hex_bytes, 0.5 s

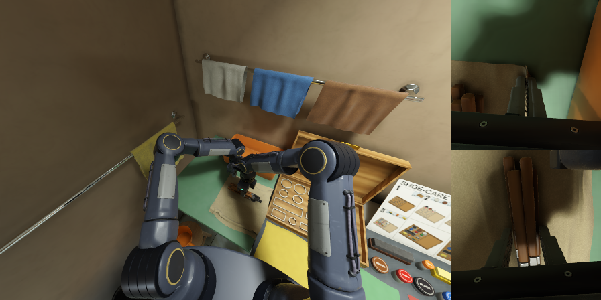R 100 706 399, 0 100 0, 50 0 87, 35. L 53 723 515, 0 100 0, 50 0 86, 2. Base. Head 15 45. Camera 737, 0 71 70, 100 0 0

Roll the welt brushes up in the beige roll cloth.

7FC802755800800800AE0800800800800800800F95800800800800800
